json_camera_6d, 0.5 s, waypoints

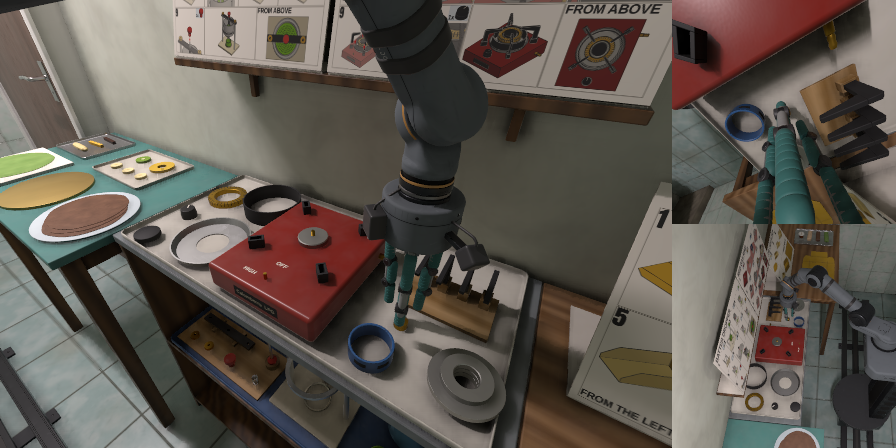R 105 127 491, -1 83 55, 32 -52 79, 38. Base. Camera 434, 0 -83 -56
{"arm": {"position": [0.105, 0.127, 0.491], "rotation": [-0.948, -0.185, 0.260, 0.319, -0.519, 0.793], "gripper": 0.038}, "base": [0.000, 0.000, 0.000]}

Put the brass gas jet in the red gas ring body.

{"arm": {"position": [0.108, 0.154, 0.510], "rotation": [-0.946, -0.185, 0.265, 0.323, -0.527, 0.786], "gripper": 0.038}, "base": [0.000, 0.000, 0.000]}
